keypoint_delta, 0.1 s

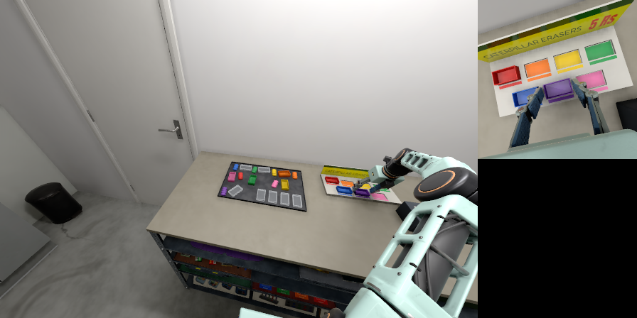R 643 611 562, 7 93 35, 98 0 -19, 71. Base. Camera 666, 0 60 80, 100 0 0

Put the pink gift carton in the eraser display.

R499482500 B500500500
